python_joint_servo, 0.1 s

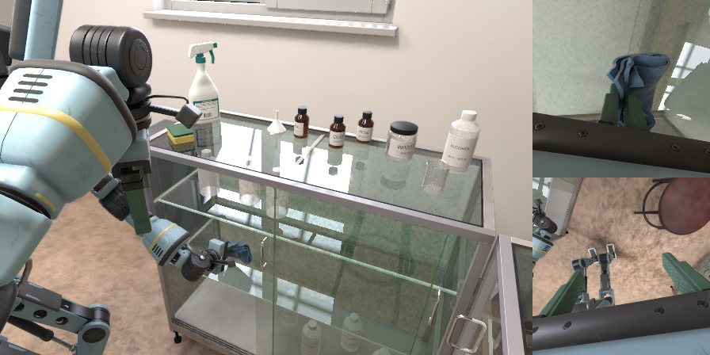R joints 159 65 -87 116 -56 115 -120, 360 -319 1148, 0 1 -100, 0 -100 -1, 110. L joints 59 1 -64 43 -44 -77 28, 583 207 567, 70 64 -33, -24 -23 -94, 9. Torso joints 369. Camera 406 -809 1453, 25 83 -50, 96 -28 0
right.servo_j([2.773, 1.127, -1.517, 2.018, -0.969, 2.014, -2.101])
right.gripper.move(0.110)
left.servo_j([1.026, 0.026, -1.110, 0.743, -0.771, -1.339, 0.497])
left.gripper.move(0.009)
torso.move(0.369)

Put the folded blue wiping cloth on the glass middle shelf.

left.servo_j([1.094, -0.018, -1.096, 0.518, -0.763, -1.188, 0.571])
left.gripper.move(0.005)
